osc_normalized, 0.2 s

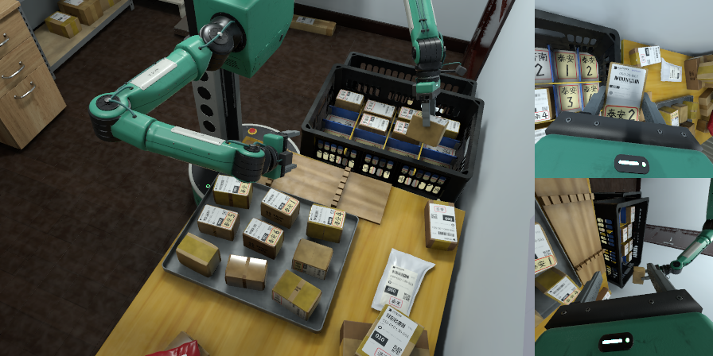R 442 -416 1027, 16 85 -50, -21 52 82, 83. L 735 -51 971, 39 -42 -82, -10 -90 42, 63. Base. Camera 771 -1138 1916, -30 53 -79, 87 49 0

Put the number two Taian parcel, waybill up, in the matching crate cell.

[-0.133, -0.296, -0.114, -0.232, 0.066, -0.008, -0.51, 0.239, 0.068, -0.225, 0.286, 0.045, 0.145, -0.08, 0.000, 0.000, 0.000]
